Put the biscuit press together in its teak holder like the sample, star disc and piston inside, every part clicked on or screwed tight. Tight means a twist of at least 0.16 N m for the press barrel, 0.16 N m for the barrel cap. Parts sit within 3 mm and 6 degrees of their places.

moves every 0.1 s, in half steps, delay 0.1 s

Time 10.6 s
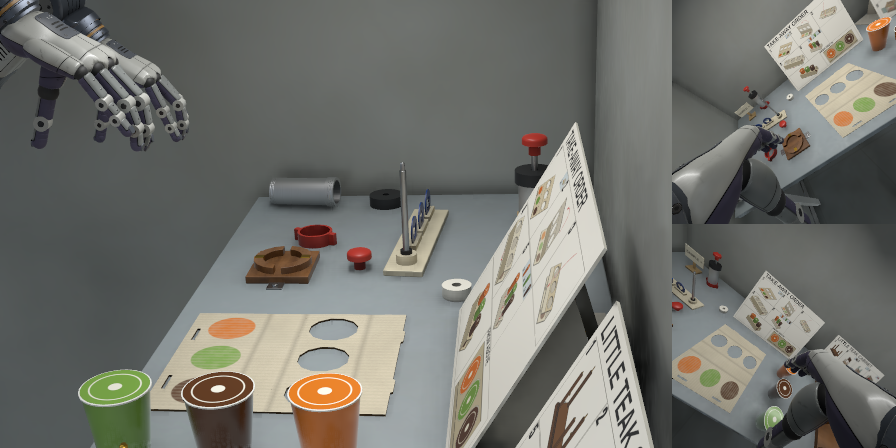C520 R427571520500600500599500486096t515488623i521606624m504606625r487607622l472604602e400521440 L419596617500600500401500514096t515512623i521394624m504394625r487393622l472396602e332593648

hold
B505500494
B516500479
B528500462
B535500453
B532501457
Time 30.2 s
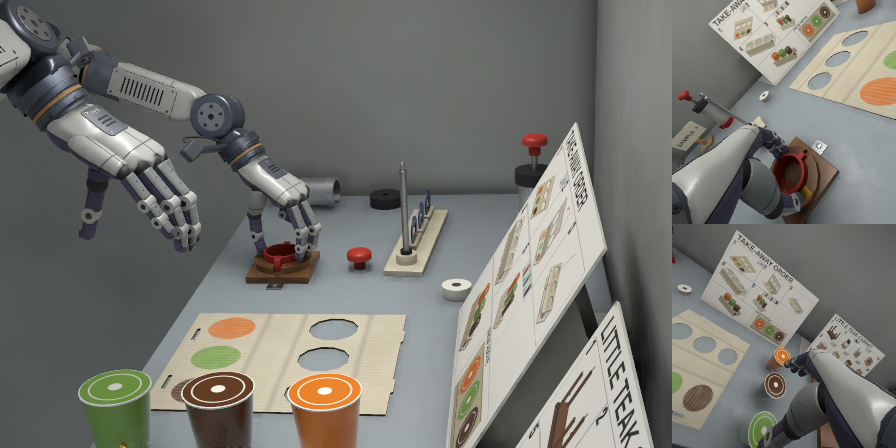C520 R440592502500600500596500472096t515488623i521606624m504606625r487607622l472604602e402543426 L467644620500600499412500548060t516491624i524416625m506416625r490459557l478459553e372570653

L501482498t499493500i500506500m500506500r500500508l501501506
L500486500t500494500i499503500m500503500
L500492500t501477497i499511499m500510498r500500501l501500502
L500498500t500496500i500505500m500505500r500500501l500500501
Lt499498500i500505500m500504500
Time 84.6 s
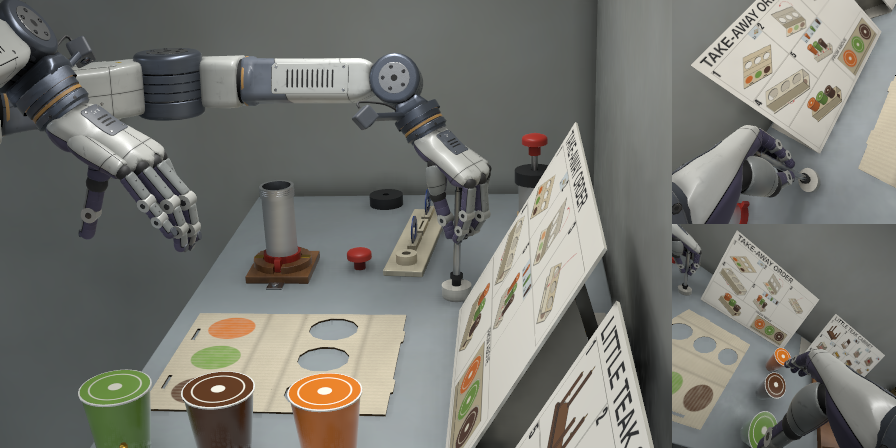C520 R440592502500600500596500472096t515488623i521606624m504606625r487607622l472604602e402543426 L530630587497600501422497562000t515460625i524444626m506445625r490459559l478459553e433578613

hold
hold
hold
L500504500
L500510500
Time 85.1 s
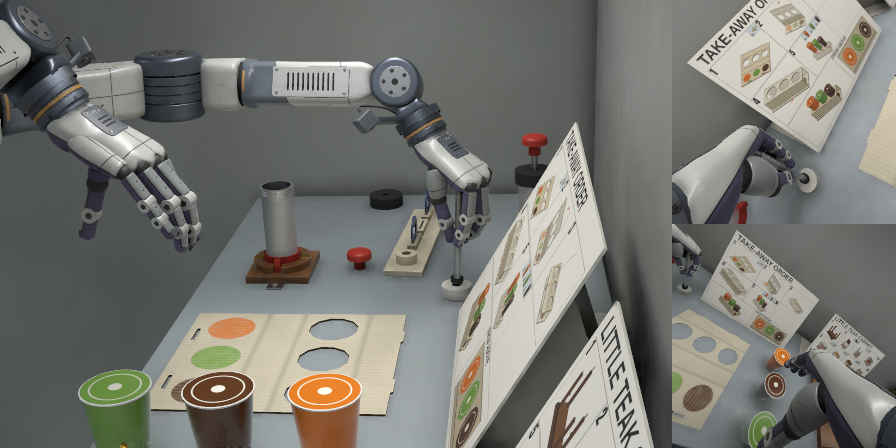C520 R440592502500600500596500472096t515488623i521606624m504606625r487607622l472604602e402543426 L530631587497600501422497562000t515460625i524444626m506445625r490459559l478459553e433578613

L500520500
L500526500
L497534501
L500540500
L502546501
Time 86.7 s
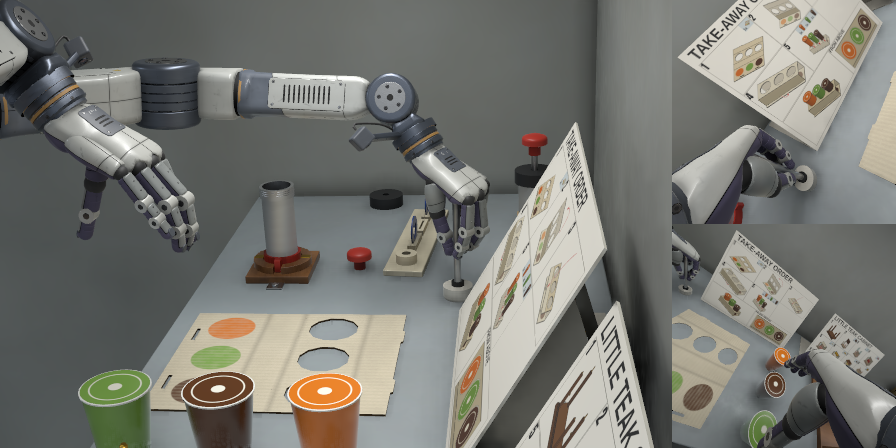C520 R440592502500600500596500472096t515488623i521606624m504606625r487607622l472604602e402543426 L530635587501600501422500562003t515464626i524445625m505447623r490458558l478459553e432581615

L500450500t500510499i500490500m500485501r500502503l500501504e501474503
L500434500t500506499i500494500m501492501r500503504e501462503
L498436499t500501500m501499501r500502504l500500503e501466503
L500450500t500499500r500500502l500500502
L500466500t500493500i500504500m500504500r500499504l501501503
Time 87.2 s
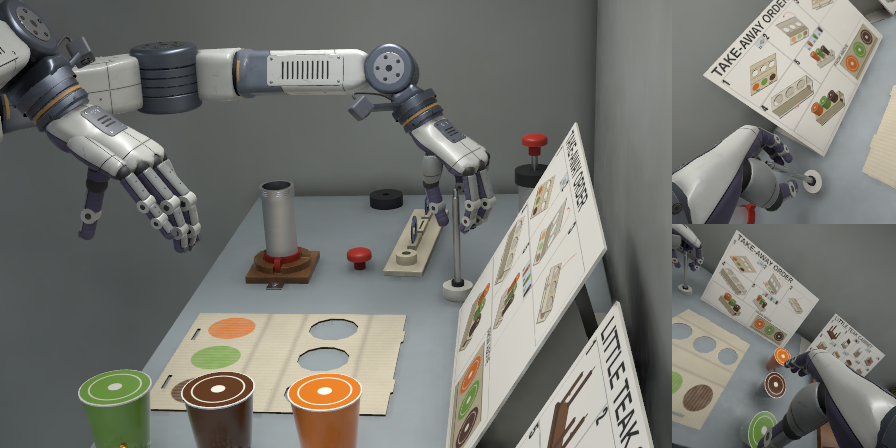C520 R440592502500600500596500472096t515488623i521606624m504606625r487607622l472604602e402543426 L530622586501600500422500562024t515473624i524435625m506434625r490461563l478460557e432574615

L500484500t500494500m500504500
Lt500495500i500504500m500504500
Lt500496500i500504500m500504500
Lt500496500i500504500m500504500
Lt500495500i500504500m500504500
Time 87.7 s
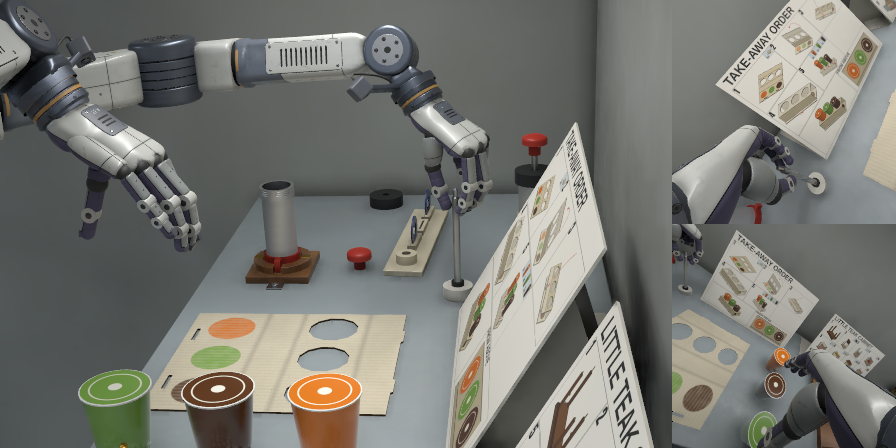C520 R440592502500600500596500472096t515488623i521606624m504606625r487607622l472604602e402543426 L530619586500600500422500562009t515465625i524441625m506441625r490460566l479461560e432573615

Lt500495500i500505500m500504500
Lt500495500i500505500m500504500
Lt500500499i500505500m500500501
Lt500497499i500501500m500501500
Lt500492497i499501499m500503498r500500498l500500499
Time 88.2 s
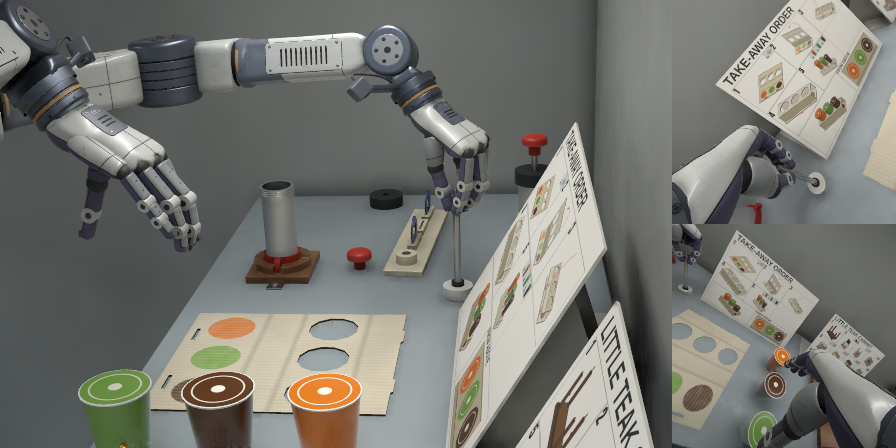C520 R440592502500600500596500472096t515488623i521606624m504606625r487607622l472604602e402543426 L530619586500600500422500562003t515463625i524446626m506443626r490460566l479461560e432573615

Lr500500497l500500497
Lt500493498r500500497
Lt500495499i499502499r500500497l501500497
L500492500
L499476502t501494499r500499498l500499498
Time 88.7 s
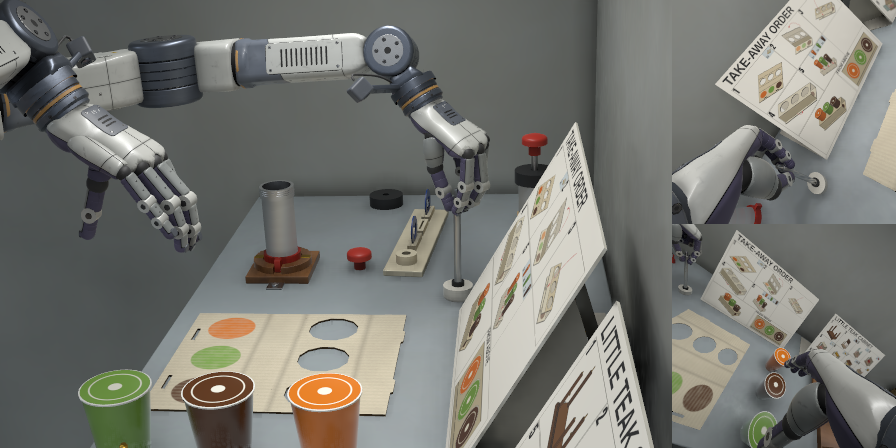C520 R440592502500600500596500472096t515488623i521606624m504606625r487607622l472604602e402543426 L530619586500600500422500562002t515461624i523445625m507443625r490460562l479461556e432573615

L487458507499500497500r500499498
L464446516501500494500i500503499l500499499
L439440528501502489500t500494498r500499499l500500499
L420436538501502487500t500493498m499504499r500499499
L408436543500502484500r500499498l500500499
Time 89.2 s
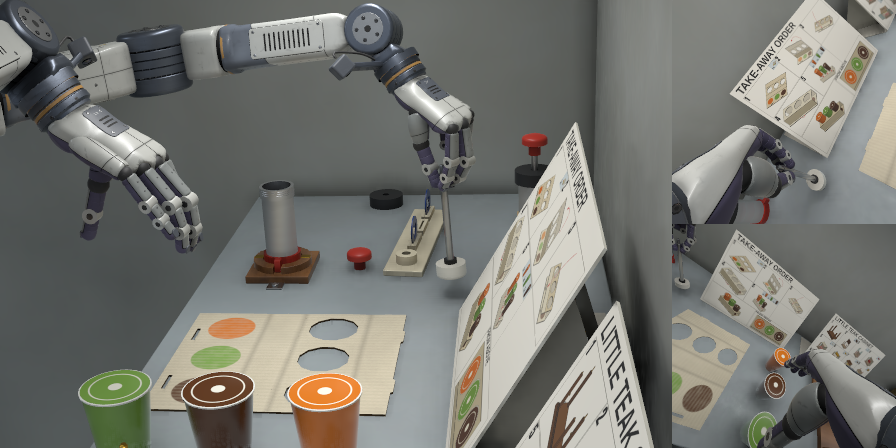C520 R440592502500600500596500472096t515488623i521606624m504606625r487607622l472604602e402543426 L522608590506600501422504563002t515461625i524445625m507443625r490459560l478460554e421570629

L405440543500502484500m500504498
L402442544500500484500i499504499m500504498
L401446543499500486500
L400450545499500486500
L399452547499502486500
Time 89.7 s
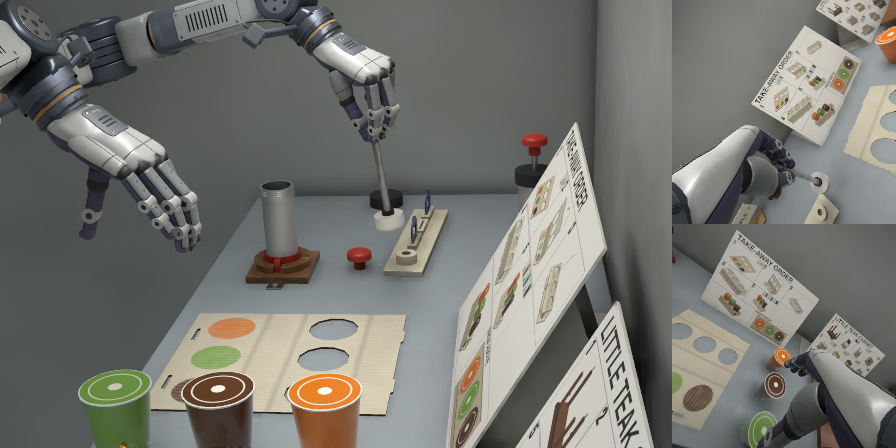C520 R440592502500600500596500472096t515488623i521606624m504606625r487607622l472604602e402543426 L495592603521598501424516563001t515460625i524445626m506444625r490458558l478460554e395571647

L398456549500502484500
L396462548500500484500
Re502500501 L396468548499500486500e381522521
L397474546501500487500e384528511
L411482542500500488500e395530504
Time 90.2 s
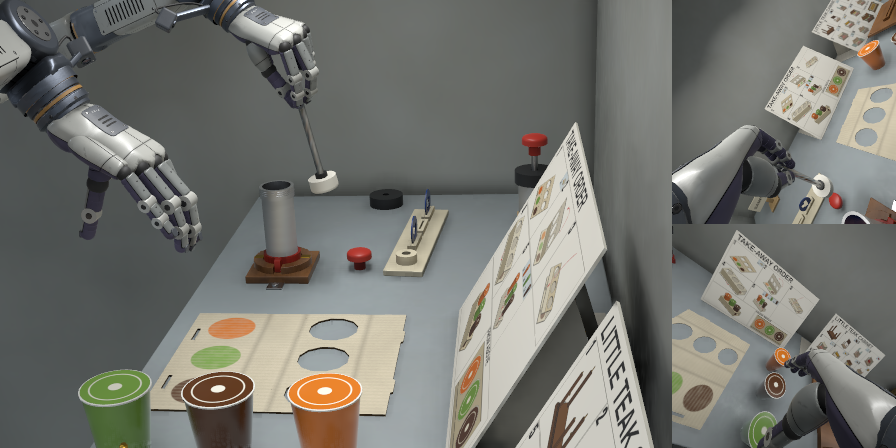C520 R440592502500600500596500472096t515488623i521606624m504606625r487607622l472604602e403543426 L472584613534594501427525563001t515460625i524445626m506444625r490458558l478460554e365575653

L434494532500500491500e423522499
L459498521498500495500
L481500510
L494498503
hold
